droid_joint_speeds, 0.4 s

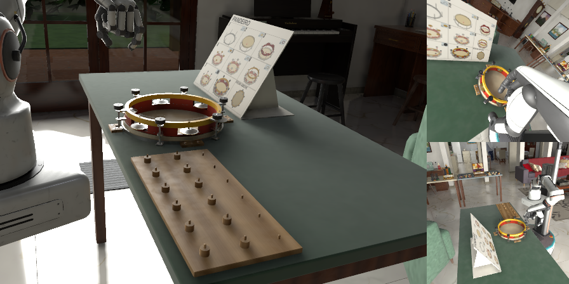R joints -54 60 34 -80 132 69, 568 485 194, 0 0 -100, 40 -92 0, 39, tips 21 24 167, 21 108 169, 9 62 105, -14 57 94, -30 55 85. Torso joints 489. Base. Camera -70 -664 426, 62 69 -38, 76 -65 6

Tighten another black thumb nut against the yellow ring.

done
